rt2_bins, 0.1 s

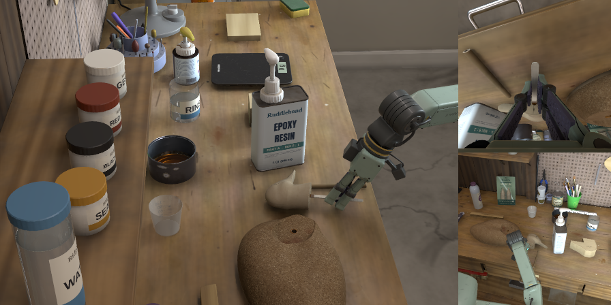R 639 -216 933, 44 -5 -90, 27 96 8, 8. Base. Camera 952 1031 1980, -5 -80 -59, -100 7 0

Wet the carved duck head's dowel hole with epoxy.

0 128 129 128 128 128 128 255 128 128 128
